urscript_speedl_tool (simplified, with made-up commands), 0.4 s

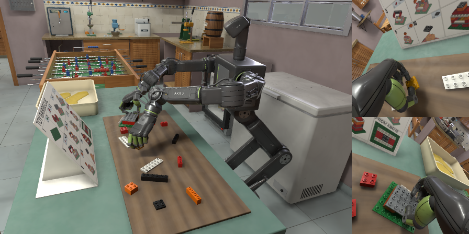R -216 528 1166, -1 100 2, -100 -1 6, 14, tips 17 27 106, 17 67 108, 6 44 74, -10 40 66, -22 39 60. L -130 533 856, 0 100 1, 56 -1 83, 8, tips 17 -31 107, 18 -62 107, 6 -45 63, -10 -43 56, -22 -42 51. Base. Camera 581, 2 42 91, 100 -4 0

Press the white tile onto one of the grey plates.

right: speedl(in_tool([-0.004, 0.000, 0.015, 0.00, 0.00, 0.00]), a=5)
right: rq_move(217)
right: set_thumb([0.000, 0.000, 0.000])
right: set_index([0.000, 0.000, 0.000])
right: set_middle([0.000, 0.000, 0.000])
right: set_ring([0.000, 0.000, 0.000])
right: set_little([0.000, 0.000, 0.000])
left: speedl(in_tool([0.000, 0.000, 0.000, 0.00, 0.00, 0.00]), a=5)
left: rq_move(255)
left: set_thumb([-0.003, -0.001, 0.000])
left: set_index([0.000, 0.000, 0.000])
left: set_middle([0.000, 0.000, 0.000])
left: set_ring([0.000, 0.000, 0.000])
left: set_little([0.000, 0.000, 0.000])
set_base([0.000, 0.000, 0.000])
